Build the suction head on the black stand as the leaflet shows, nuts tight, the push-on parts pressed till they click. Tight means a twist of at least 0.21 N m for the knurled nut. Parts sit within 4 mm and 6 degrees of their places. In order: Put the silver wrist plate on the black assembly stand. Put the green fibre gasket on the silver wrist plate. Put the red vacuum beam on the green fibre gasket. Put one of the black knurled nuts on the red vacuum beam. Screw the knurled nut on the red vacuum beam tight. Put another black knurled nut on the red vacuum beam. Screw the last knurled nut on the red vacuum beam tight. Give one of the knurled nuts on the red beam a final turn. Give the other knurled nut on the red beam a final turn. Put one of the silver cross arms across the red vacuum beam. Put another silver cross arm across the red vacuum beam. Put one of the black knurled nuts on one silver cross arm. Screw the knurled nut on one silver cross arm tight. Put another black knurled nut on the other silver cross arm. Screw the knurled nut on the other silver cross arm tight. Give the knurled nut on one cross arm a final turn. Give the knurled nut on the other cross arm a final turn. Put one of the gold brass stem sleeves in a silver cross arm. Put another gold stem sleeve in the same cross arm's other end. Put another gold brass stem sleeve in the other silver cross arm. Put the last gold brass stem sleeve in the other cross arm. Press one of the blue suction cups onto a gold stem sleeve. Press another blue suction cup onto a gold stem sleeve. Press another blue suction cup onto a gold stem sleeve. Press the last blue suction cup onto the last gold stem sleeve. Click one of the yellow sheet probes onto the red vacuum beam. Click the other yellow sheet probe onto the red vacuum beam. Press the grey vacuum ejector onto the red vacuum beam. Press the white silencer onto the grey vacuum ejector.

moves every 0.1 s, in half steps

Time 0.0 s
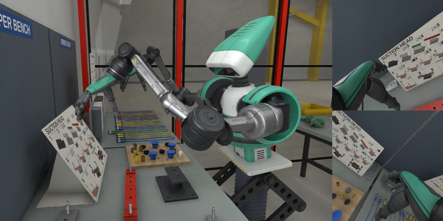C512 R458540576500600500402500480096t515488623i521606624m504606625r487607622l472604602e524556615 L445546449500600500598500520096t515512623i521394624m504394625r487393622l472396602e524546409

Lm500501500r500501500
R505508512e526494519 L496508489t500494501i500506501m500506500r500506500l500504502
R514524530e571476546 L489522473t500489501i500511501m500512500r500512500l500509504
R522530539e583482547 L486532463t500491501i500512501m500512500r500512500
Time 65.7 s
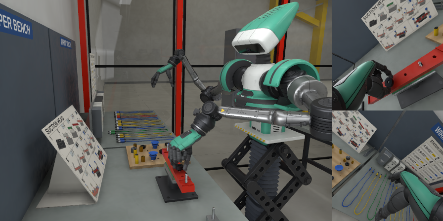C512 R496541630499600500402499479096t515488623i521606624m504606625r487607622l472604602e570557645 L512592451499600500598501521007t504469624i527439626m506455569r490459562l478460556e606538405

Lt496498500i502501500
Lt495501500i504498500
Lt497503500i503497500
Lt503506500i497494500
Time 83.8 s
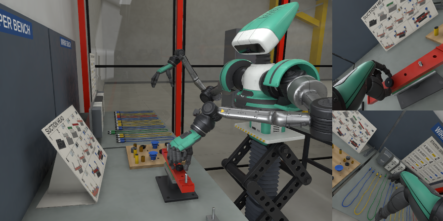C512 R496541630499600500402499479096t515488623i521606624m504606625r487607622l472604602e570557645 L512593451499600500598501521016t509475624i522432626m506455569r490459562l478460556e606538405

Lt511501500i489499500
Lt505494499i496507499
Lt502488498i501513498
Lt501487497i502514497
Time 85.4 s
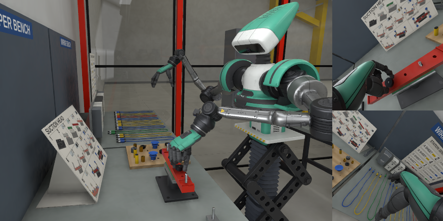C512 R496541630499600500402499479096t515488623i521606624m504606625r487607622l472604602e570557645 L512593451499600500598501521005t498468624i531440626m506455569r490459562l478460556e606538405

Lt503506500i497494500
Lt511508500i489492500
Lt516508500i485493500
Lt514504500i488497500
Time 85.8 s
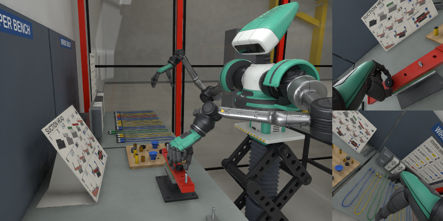C512 R496541630499600500402499479096t515488623i521606624m504606625r487607622l472604602e570557645 L512593451499600500598501521017t509475624i521432626m506455569r490459562l478460556e606538405

Lt508497499i494504499
Lt503490498i499511498
Lt501486497i501514497
Lt498488498i502513498
Lt497488498i502513497
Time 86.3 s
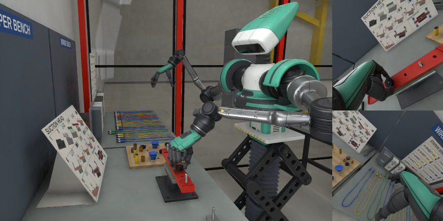C512 R496541630499600500402499479096t515488623i521606624m504606625r487607622l472604602e570557645 L512593451499600500598501521013t516473624i515435626m507455569r490459562l478460556e606538405

Lt497488497i503513496
Lt496487497i504513496
Lt495486497i505514496
Lt496485497i505514496
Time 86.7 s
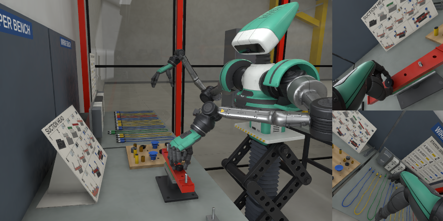C512 R496541630499600500402499479096t515488623i521606624m504606625r487607622l472604602e570557645 L512593451499600500598501521012t511472624i520436626m506455569r490459562l478460556e606538405

Lt497484497i504515496
Lt499484498i502515496
Lt501484498i499515496
Lt496497500i502503500
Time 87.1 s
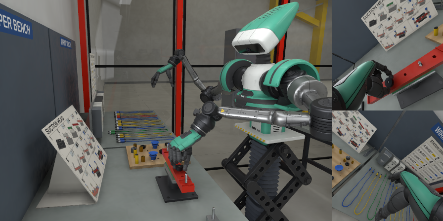C512 R496541630499600500402499479096t515488623i521606624m504606625r487607622l472604602e570557645 L512593451499600500598501521005t502468624i528441626m506455569r490459562l478460556e606538405

Lt496500500i504499500
Lt496501500i504498500
Lt501504500i500495500
Lt508507500i492493500
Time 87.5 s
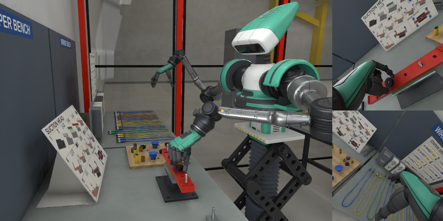C512 R496541630499600500402499479096t515488623i521606624m504606625r487607622l472604602e570557645 L512593451499600500598501521006t498469624i532439626m506455569r490459562l478460556e606538405

Lt515508500i486492500
Lt515506500i485495500
L500500500t510500499i491501499
Lt504493498i497508498
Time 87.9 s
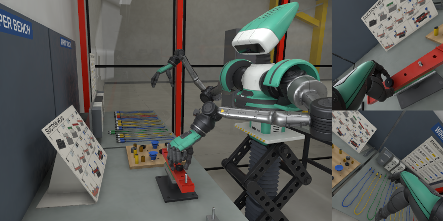C512 R496541630499600500402499479096t515488623i521606624m504606625r487607622l472604602e570557645 L512593451499600500598501521018t515476624i515432626m506455569r490459562l478460556e606538405

Lt502487498i501513498
Lt498487498i502514498
hold
Lt497487497i503513496
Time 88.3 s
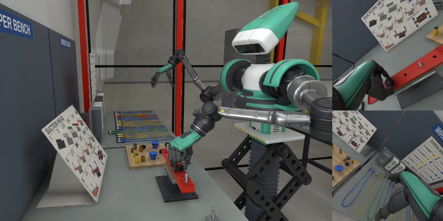C512 R496541630499600500402499479096t515488623i521606624m504606625r487607622l472604602e570557645 L512593451499600500598501521013t515473624i515434626m507455569r490459562l478460556e606538405

Lt497487497i504514496
Lt496486497i505514496
Lt496485497i505515496
Lt496484497i503515496
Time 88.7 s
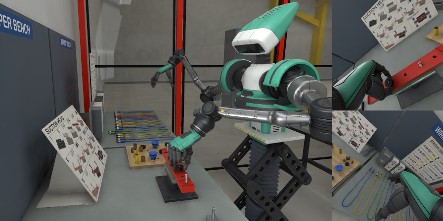C512 R496541630499600500402499479096t515488623i521606624m504606625r487607622l472604602e570557645 L512593451499600500598501521011t509472624i523436626m506455569r490459562l478460556e606538405

Lt498484498i501516496
Lt501484498
Lt497496500i503504500
Lt497499500i504501500
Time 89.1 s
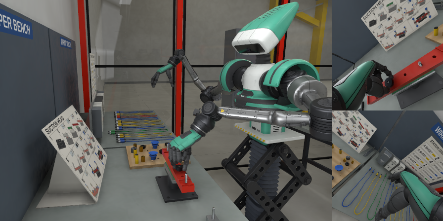C512 R496541630499600500402499479096t515488623i521606624m504606625r487607622l472604602e570557645 L512593451499600500598501521005t502467624i528440626m506455569r490459562l478460556e606538405

Lt496501500i505499500
Lt498503499i501497499
Lt504506500i495494500
Lt512508500i488492500
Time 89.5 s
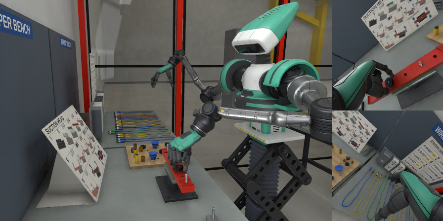C512 R495541630499600500402499479096t515488623i521606624m504606625r487607622l472604602e570557645 L512593451499600500598501521007t498469624i531439626m506455569r490459562l478460556e606538405

Lt517507500i485493500
Lt513503499i489498499
Lt507496499i495505499
Lt502489498i500512498
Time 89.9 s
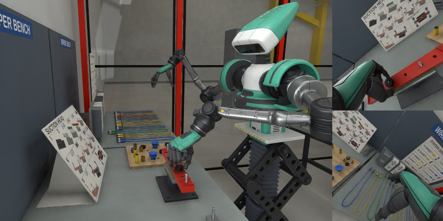C512 R496541630499600500402499479096t515488623i521606624m504606625r487607622l472604602e570557645 L512593451499600500598501521016t516475624i515433625m506455569r490459562l478460556e606538405

Lt500486498i501514498
Lt498488498i502513497
Lt497488498
Lt496488497i504513496
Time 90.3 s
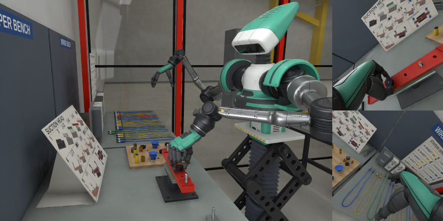C512 R496541630499600500402499479096t515488623i521606624m504606625r487607622l472604602e570557645 L512593451499600500598501521012t516472624i515435626m507455569r490459562l478460556e606538405

Lt496487497i505513496
Lt496486497i505514496
Lt497485497i504514496
Lt498484498i502515496
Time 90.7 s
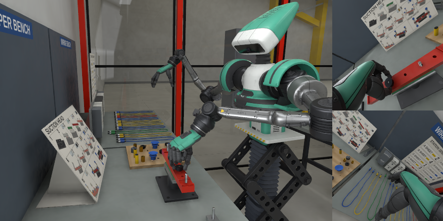C512 R496541630499600500402499479096t515488623i521606624m504606625r487607622l472604602e570557645 L512593451499600500598501521010t508471624i523437626m506455569r490459562l478460556e606538405

Li500515496
Lt502485498
Lt497498500i503501500
Lt495501500i504499500
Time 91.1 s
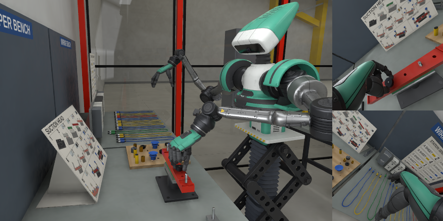C512 R496541630499600500402499479096t515488623i521606624m504606625r487607622l472604602e570557645 L512593451499600500598501521004t501467624i529441626m506455569r490459562l478460556e606538405

Lt496502500i504498500
Lt502505500i499495500
Lt510508500i491492500
L502500501t516508500i485492500
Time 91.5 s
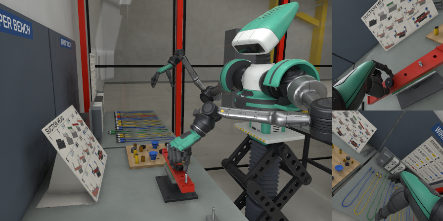C512 R496541630499600500402499479096t515488623i521606624m504606625r487607622l472604602e570557645 L512593451499600500598501521011t502472624i528436626m506455569r490459562l478460556e606538405

Lt515506500i486495500
Lt508499499i492502499
Lt503491498i498510498
Lt501486497i501514497
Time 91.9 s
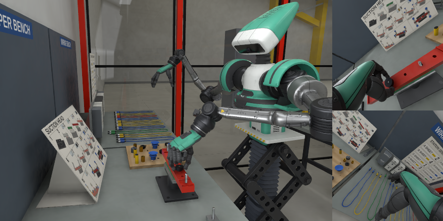C512 R496541630499600500402499479096t515488623i521606624m504606625r487607622l472604602e570557645 L512593451499600500598501521016t516475624i515433625m506455569r490459562l478460556e606538405

Lt498488498i502514498
hold
Lt497489498i503513497
Lt496488497i504513496
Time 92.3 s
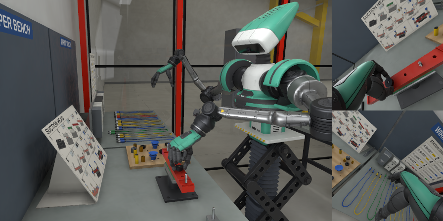C512 R496541630499600500402499479096t515488623i521606624m504606625r487607622l472604602e570557645 L512593451499600500598501521012t515472624i515435626m507455569r490459562l478460556e606538405

Lt495487497i505514496
Lt496485497i505514496
Lt497484498i504515496
Lt498484498i502515496
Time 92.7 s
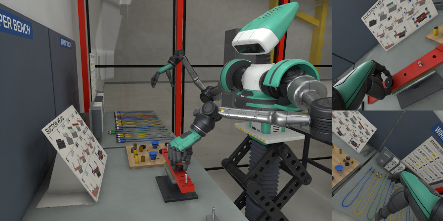C512 R496541630499600500402499479096t515488623i521606624m504606625r487607622l472604602e570557645 L512593451499600500598501521009t506470624i524437626m506455569r490459562l478460556e606538405

Lt501484498i500515496
Lt496497500i503504500
Lt496500500i504500500
Lt496502499i504499499
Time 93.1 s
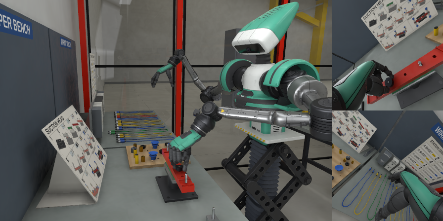C512 R496541630499600500402499479096t515488623i521606624m504606625r487607622l472604602e570557645 L512593451499600500598501521004t499467624i530441626m506455569r490459562l478460556e606538405

Lt500504499i501496499
Lt506507500i494493500
Lt514508500i487492500
Lt516506500i484494500
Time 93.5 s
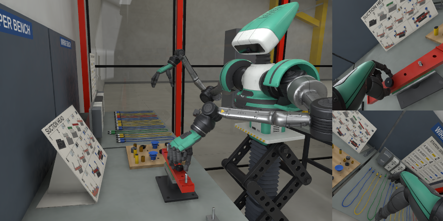C512 R496541630499600500402499479096t515488623i521606624m504606625r487607622l472604602e570557645 L512593451499600500598501521012t502472624i528435626m506455569r490459562l478460556e606538405

Lt512501500i490499500
Lt505494499i496506499
Lt502488498i501513498
Lt501487497i502514497
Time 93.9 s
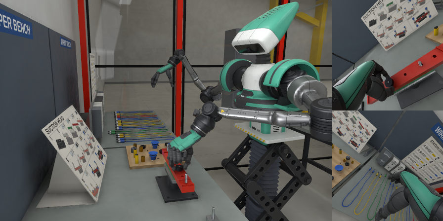C512 R496541630499600500402499479096t515488623i521606624m504606625r487607622l472604602e570557645 L512593451499600500598501521013t516473624i515434626m507455569r490459562l478460556e606538405

Lt498488497i502513497
Lt497488498i502513497
Lt496488497i503513496
Lt496487497i505514496
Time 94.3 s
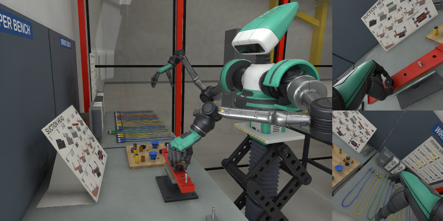C512 R496541630499600500402499479096t515488623i521606624m504606625r487607622l472604602e570557645 L512593451499600500598501521012t513472624i517435626m506455569r490459562l478460556e606538405

Lt495486497i505515496
Lt496485497i504515496
Lt498484498i503515496
Lt500483498i501515496
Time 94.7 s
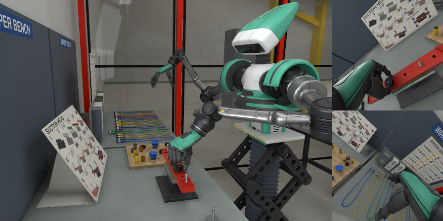C512 R496541630499600500402499479096t515488623i521606624m504606625r487607622l472604602e570557645 L512593451499600500598501521007t504469624i527439626m506455569r490459562l478460556e606538405

Li499515496
Lt496498500i503501500
Lt495501500i504498500
Lt497503500i502497500
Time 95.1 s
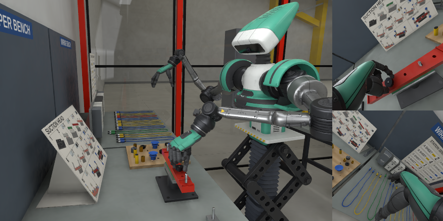C512 R496541630499600500402499479096t515488623i521606624m504606625r487607622l472604602e570557645 L512593451499600500598501521006t498468624i532440626m506455569r490459562l478460556e606538405

Lt503506500i497494500
L500500500t511508500i489492500
Lt516507500i485493500
Lt514503499i488497500
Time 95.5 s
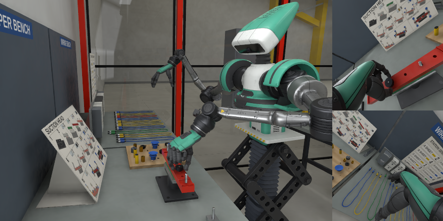C512 R496541630499600500402499479096t515488623i521606624m504606625r487607622l472604602e570557645 L512593451499600500598501521018t512476625i519432626m506455569r490459562l478460556e606538405

Lt508497499i494504499
Lt503490498i499511498
Lt501487497i501514497
Lt498488497i502514497
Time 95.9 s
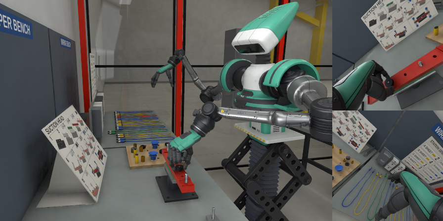C512 R495541630499600500402499479096t515488623i521606624m504606625r487607622l472604602e570557645 L512593451499600500598501521013t517473624i515434626m506455569r490459562l478460556e606538405

Lt497488498
Lt496488498i503514497
Lt496487497i504514496
Lt496486497i505514496
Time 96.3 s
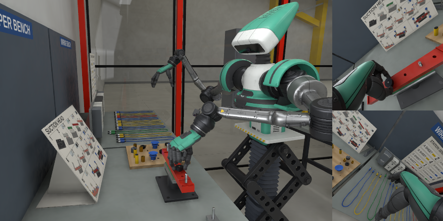C512 R496541630499600500402499479096t515488623i521606624m504606625r487607622l472604602e570557645 L512593451499600500598501521012t511472624i519435626m506455569r490459562l478460556e606538405

Lt497485497i505515496
Lt498484498i503515496
Lt499484498i501515496
Lt501485498i499515496
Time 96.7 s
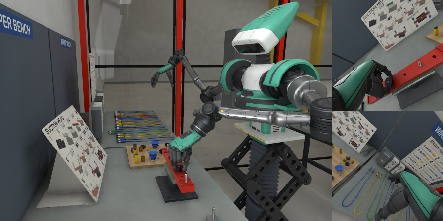C512 R496541630499600500402499479096t515488623i521606624m504606625r487607622l472604602e570557645 L512593451499600500598501521005t503467624i528440626m506455569r490459562l478460556e606538405

Lt497498500i503503500
Lt496501500i504499500
Lt496502500i504498500
Lt500504500i499495500
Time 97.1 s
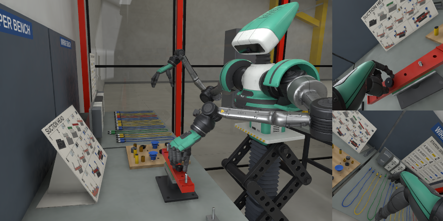C512 R496541630499600500402499479096t515488623i521606624m504606625r487607622l472604602e570557645 L512593451499600500598501521006t498468624i532440626m506455569r490459562l478460556e606538405

Lt508508500i492492500
Lt515508500i486492500
Lt516506500i486495500
Lt510500499i491501499
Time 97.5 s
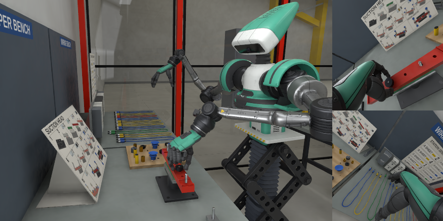C512 R496541630499600500402499479096t515488623i521606624m504606625r487607622l472604602e570557645 L512593451499600500598501521018t514476624i517431626m506455569r490459562l478460556e606538405

Lt504493498i497508498
Lt501487498i501513498
Lt498488498i502514498
Li502513497
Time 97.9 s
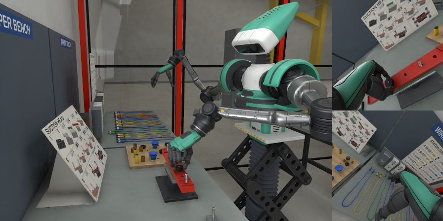C512 R496541630499600500402499479096t515488623i521606624m504606625r487607622l472604602e570557645 L512593451499600500598501521012t515472624i515435626m507455569r490459562l478460556e606538405

Lt497489497i503513496
Lt497488497i504513496
Lt496487497i505513496
Lt496486497i504514496
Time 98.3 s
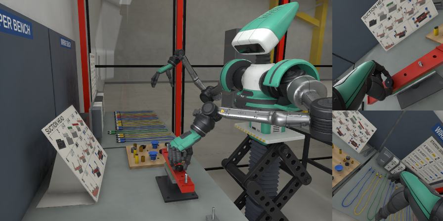C512 R496541630499600500402499479096t515488623i521606624m504606625r487607622l472604602e570557645 L512593451499600500598501521011t510472624i521436626m506455569r490459562l478460556e606538405

Lt497485497i504514496
Lt498484498i502515496
Lt500484498i500515496
Lt497496500i503503500
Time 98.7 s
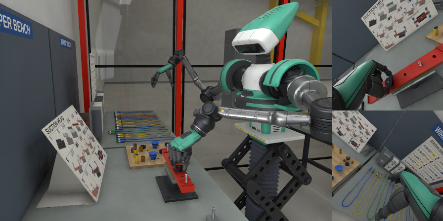C512 R496541630499600500402499479096t515488623i521606624m504606625r487607622l472604602e570557645 L512593451499600500598501521004t502467624i528441626m506455569r490459562l478460556e606538405

Lt496499500i503500500
Lt496501500i504498500
Lt498503500i501497500
Lt505507500i496494500
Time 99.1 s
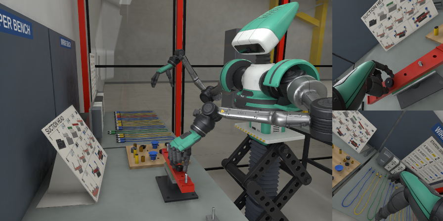C512 R496541630499600500402499479096t515488623i521606624m504606625r487607622l472604602e570557645 L512593451499600500598501521007t498469624i531438626m506455569r490459562l478460556e606538405

Lt512509500i488492500
Lt517507500i485493500
L500500500t513503500i489498500
Lt507495499i495505499
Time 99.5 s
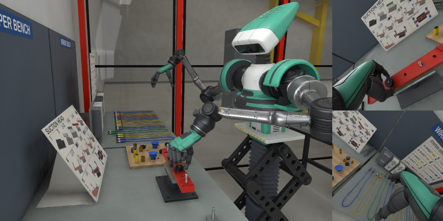C512 R496541630499600500402499479096t515488623i521606624m504606625r487607622l472604602e570557645 L512593451499600500598501521018t516476624i516432626m506455569r490459562l478460556e606538405

Lt502489498i500512498
Lt500486497i501514497
Lt498488497i502513497
Lt497488498
Li503513497
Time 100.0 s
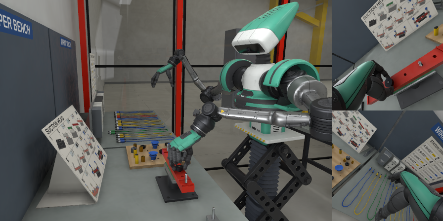C512 R496541630499600500402499479096t515488623i521606624m504606625r487607622l472604602e570557645 L512593451499600500598501521012t515473624i516435626m506455569r490459562l478460556e606538405

Lt497487497i504513496
Lt496487497i504514496
Lt496486497i504514496
Lt497485497i503514496
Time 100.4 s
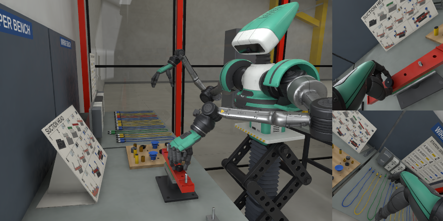C512 R496541630499600500402499479096t515488623i521606624m504606625r487607622l472604602e570557645 L512593451499600500598501521011t509472624i521436626m506455569r490459562l478460556e606538405

Lt499485497i502514496
Lt501485497i500514496
Lt497498500i502501500
Lt496502500i503498500
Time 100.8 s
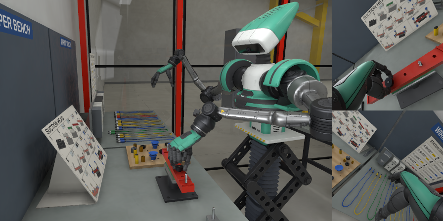C512 R496541630499600500402499479096t515488623i521606624m504606625r487607622l472604602e570557645 L512593451499600500598501521008t503470624i527439626m506455569r490459562l478460556e606538405

Li502497500
Lt501504500i498496500
Lt508506500i492494500
Lt513505500i487495500
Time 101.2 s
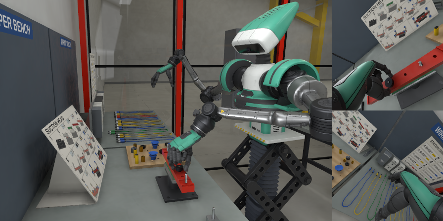C512 R496541630499600500402499479096t515488623i521606624m504606625r487607622l472604602e570557645 L512593451499600500598501521013t502473624i527435626m506455569r490459562l478460556e606538405

Lt513503500i489497500
Lt508497499i494503499
Lt503491498i499510498
Lt501486498i502514498
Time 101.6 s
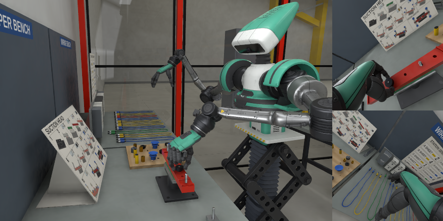C512 R496541630499600500402499479096t515488623i521606624m504606625r487607622l472604602e570557645 L512593451499600500598501521014t516474623i515434625m507455569r490459562l478460556e606538405

Lt498488498i502513498
Li502513497
Lt498489497
hold
Lt498488497
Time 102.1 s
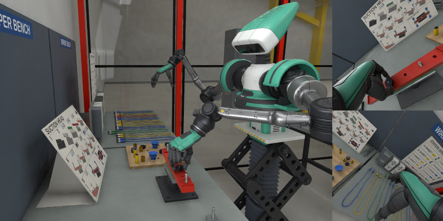C512 R496541630499600500402499479096t515488623i521606624m504606625r487607622l472604602e570557645 L512593451499600500598501521012t515473624i516435626m507455569r490459562l478460556e606538405

Li503513496
Lt497488497
Li503513496
hold
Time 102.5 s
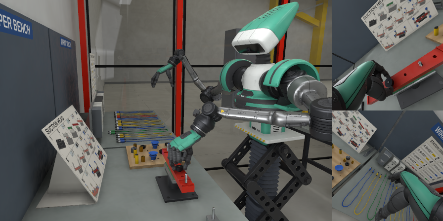C512 R496541630499600500402499479096t515488623i521606624m504606625r487607622l472604602e570557645 L512593451499600500598501521012t513473624i518436626m506455569r490459562l478460556e606538405

Lt499500500i501500500
Lt499503500i501497500
Lt499504500i501496500
Lt500503500i500497499
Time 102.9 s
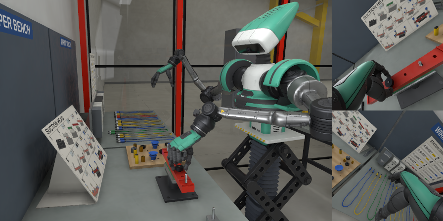C512 R496541630499600500402499479096t515488623i521606624m504606625r487607622l472604602e570557645 L512593451499600500598501521016t511475624i519433626m506455569r490459562l478460556e606538405

Lt502502500i497498500
Lt505501500i496499500
Lt505501500i496500500
Lt503498500i498502500
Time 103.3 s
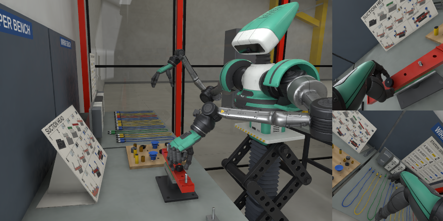C512 R496541630499600500402499479096t515488623i521606624m504606625r487607622l472604602e570557645 L512593451499600500598501521019t515477624i516431626m506455569r490459562l478460556e606538405

Lt501493499i500507499
Lt500487498i501513498
Lt501486497i502515497
Lt498488498
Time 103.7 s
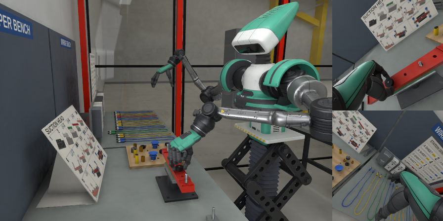C512 R496541630499600500402499479096t515488623i521606624m504606625r487607622l472604602e570557645 L512593451499600500598501521013t516473624i515434626m507455569r490459562l478460556e606538405

hold
hold
Lt498488497
hold
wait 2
